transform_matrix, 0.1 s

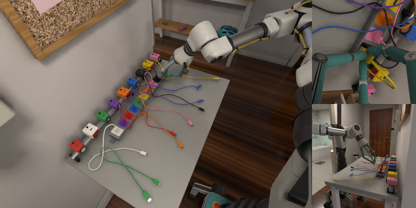R 560 -374 100, 52 -1 -85, 85 -1 52, 6, tips 0 -1 198, 13 6 199, -12 5 199. Base. Camera 277 201 681, 32 -53 -79, -88 -47 -4
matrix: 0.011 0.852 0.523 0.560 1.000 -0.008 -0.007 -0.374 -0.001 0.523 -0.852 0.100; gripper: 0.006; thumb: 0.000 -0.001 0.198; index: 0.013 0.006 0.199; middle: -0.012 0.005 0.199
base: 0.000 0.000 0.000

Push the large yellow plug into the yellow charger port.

matrix: 0.011 0.848 0.529 0.561 1.000 -0.009 -0.006 -0.374 0.000 0.529 -0.849 0.099; gripper: 0.000; thumb: 0.000 0.001 0.197; index: -0.007 0.001 0.192; middle: 0.008 0.001 0.192
